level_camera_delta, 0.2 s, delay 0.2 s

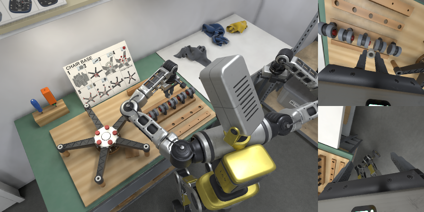R 576 867 747, 0 100 0, 96 0 -29, 110. L 51 933 749, 0 100 1, -76 1 -65, 24. Base. Camera 1124, 0 81 58, 100 1 0

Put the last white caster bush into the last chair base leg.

R500500500 L387494485499469501495 B500500500
